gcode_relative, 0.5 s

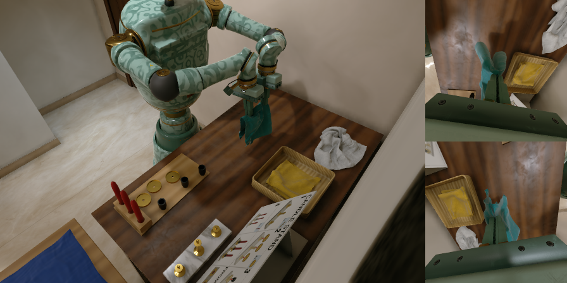R 499 -20 234, 14 1 -99, -99 0 -14, 2. L 506 72 236, 14 -13 -98, 99 0 14, 2. Base. Camera 943 -691 897, -48 50 -72, 74 67 -2

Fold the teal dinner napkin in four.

T1 G91 G1 X0.2 Y-0.3 Z0.8 A0.0 B-0.3 C-0.4 S0.0
T2 G91 G1 X0.6 Y-0.4 Z0.7 A0.0 B0.0 C0.0 S0.0
